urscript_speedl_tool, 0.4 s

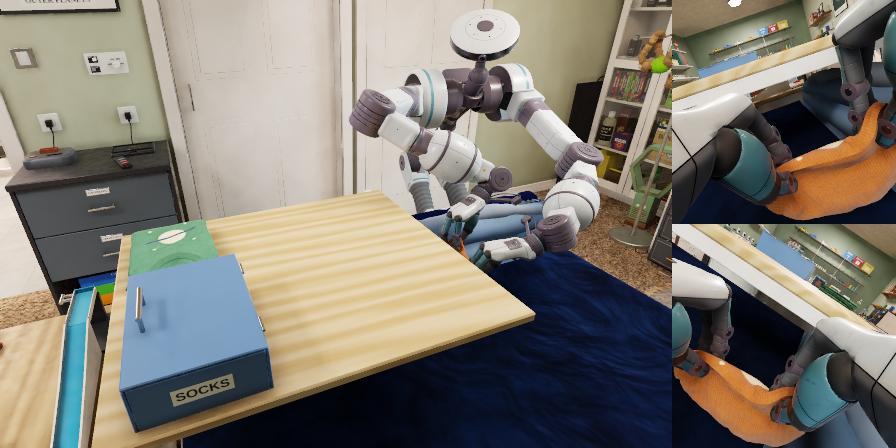R 349 664 1111, -27 94 -20, -82 -33 -47, 3, tips 20 39 155, 33 59 154, 6 65 156. L 382 696 995, -50 86 11, 82 43 37, 2, tips 22 -44 154, 30 -67 155, 5 -65 156. Base. Camera 1407, -1 46 89, 100 2 0

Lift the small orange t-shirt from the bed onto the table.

speedl(in_tool([-0.002, 0.009, -0.017, 0.05, 0.05, -0.05]), a=5) # right
rq_move(255) # right
set_thumb([0.000, 0.000, 0.000]) # right
set_index([0.000, 0.000, 0.000]) # right
set_middle([0.000, 0.000, 0.000]) # right
speedl(in_tool([0.007, -0.016, -0.055, -0.22, -0.15, 0.22]), a=5) # left
rq_move(255) # left
set_thumb([0.000, 0.000, 0.000]) # left
set_index([0.000, 0.000, 0.000]) # left
set_middle([0.000, 0.000, 0.000]) # left
set_base([0.000, 0.000, 0.000])
